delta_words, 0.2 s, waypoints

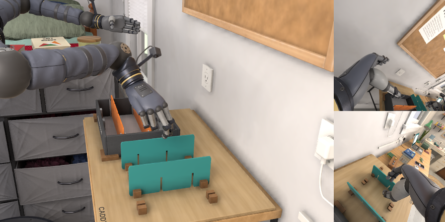R -6 393 813, 24 97 10, 56 -5 -83, 34, tips 15 22 124, 24 71 125, 6 71 126, -10 40 66, -21 39 60. L -172 235 1483, 47 14 -87, -88 6 -47, 96, tips 15 12 123, 21 -106 124, 4 -106 125, -13 -107 122, -28 -104 102. Camera 1373, 1 39 92, 100 -2 0

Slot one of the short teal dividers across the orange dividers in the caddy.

R right 15 down 5 near 26 tipaway 2 cw 7 tipright 4 close 1t500500500i500500500m500500500r500500500l500500500 L right 0 tipaway 0
